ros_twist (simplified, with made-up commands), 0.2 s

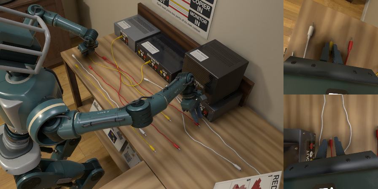R 617 -437 58, 11 -48 -87, -98 -21 0, 23. L 451 343 18, -3 50 -87, 100 7 1, 11. Base. Camera -39 -844 993, 42 53 -73, 80 -60 2

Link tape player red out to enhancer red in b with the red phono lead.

right_twist: {linear: {x: 0.000, y: 0.000, z: 0.000}, angular: {x: 0.00, y: 0.00, z: 0.00}}
right_gripper: {position: 0.023}
left_twist: {linear: {x: -0.004, y: 0.001, z: -0.001}, angular: {x: 0.00, y: 0.00, z: 0.00}}
left_gripper: {position: 0.023}
cmd_vel: {linear: {x: 0.000, y: 0.000}, angular: {z: 0.00}}
